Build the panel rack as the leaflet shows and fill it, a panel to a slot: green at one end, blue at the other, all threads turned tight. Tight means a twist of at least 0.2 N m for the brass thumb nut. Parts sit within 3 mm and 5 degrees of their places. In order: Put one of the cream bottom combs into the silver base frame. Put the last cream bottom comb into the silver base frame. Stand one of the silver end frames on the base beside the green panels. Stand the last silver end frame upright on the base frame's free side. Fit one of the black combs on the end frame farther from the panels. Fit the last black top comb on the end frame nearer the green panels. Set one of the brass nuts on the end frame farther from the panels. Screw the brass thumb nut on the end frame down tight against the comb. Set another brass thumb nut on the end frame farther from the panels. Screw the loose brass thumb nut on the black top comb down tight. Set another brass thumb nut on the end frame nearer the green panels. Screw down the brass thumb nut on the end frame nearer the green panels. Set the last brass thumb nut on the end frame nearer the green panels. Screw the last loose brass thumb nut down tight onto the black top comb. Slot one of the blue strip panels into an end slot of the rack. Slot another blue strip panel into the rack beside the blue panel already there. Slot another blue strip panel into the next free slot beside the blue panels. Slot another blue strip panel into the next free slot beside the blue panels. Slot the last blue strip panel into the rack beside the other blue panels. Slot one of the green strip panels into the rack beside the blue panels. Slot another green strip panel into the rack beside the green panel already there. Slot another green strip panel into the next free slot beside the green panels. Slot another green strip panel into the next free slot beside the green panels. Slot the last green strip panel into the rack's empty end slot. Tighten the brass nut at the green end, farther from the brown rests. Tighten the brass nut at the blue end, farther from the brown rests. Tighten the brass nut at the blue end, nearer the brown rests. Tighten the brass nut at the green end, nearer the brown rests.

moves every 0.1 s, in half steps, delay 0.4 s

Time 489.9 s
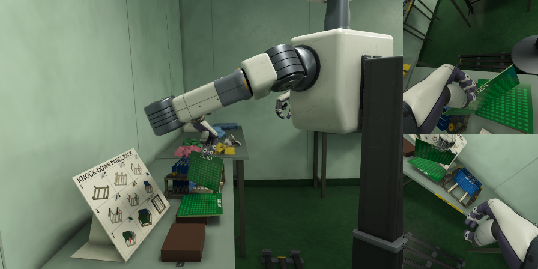C509 R601536607500600500400500509011t515534624i523560625m506560625r490540566l478539559e700491577 L502562544482598487423478440000t515459624i524447625m507448625r490458556l478458551e473514460

L495480579511416498500
L496484580512416501500
L496488580511416502500
L498494581509416504500e536504585
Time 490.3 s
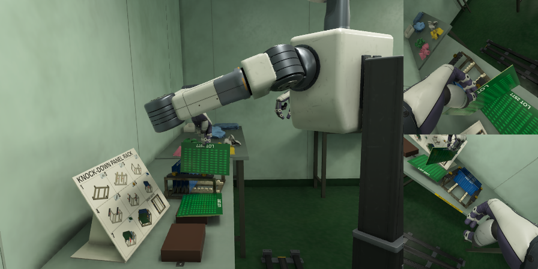C509 R601536607500600500400500509011t515534624i523560625m506560625r490540566l478539559e700491577 L501553557495599486467485407000t515459624i524447625m507448625r490458556l478458551e473513464

L498500581510416507500e546506592
L497502583510418507500e556502599
L499504584509418508500
L499504584506418509500
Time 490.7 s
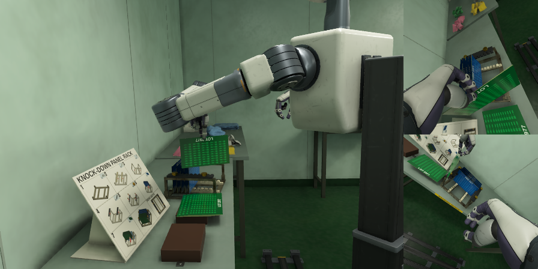C509 R601536607500600500400500509011t515534624i523560625m506560625r490540566l478539559e700491577 L500550573502600493524492403000t515459624i524447625m507448625r490458556l478458551e477514476

L500506582505418511500
L500512568503430509500
L502522547502448508500
L501524527500468507500
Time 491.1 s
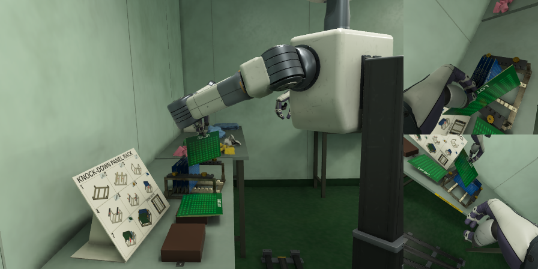C509 R601536607500600500400500509011t515534624i523560625m506560625r490540566l478539559e700491577 L499550590501600500573500431000t515459624i524447625m507448625r490458556l478458551e488515495

hold
hold
L498500499500500500500
hold
